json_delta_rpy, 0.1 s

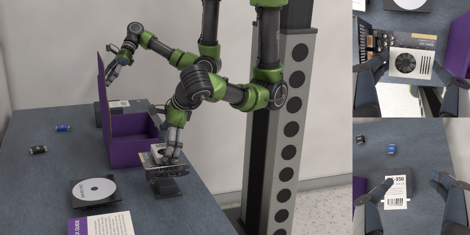R 480 -340 164, 61 0 -79, 0 -100 0, 75, tips 0 -47 146, 12 45 147, -12 45 147. L 390 280 114, 31 0 -95, 1 -100 0, 80, tips 0 49 145, 12 -48 147, -12 -49 146. Base. Camera 624 1244 594, -25 -90 -36, -96 27 0

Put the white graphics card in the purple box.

{"right": {"grip": 0.60}, "left": {"position": {"x": 3.2, "y": -19.9, "z": 1.6}, "grip": 0.52}}
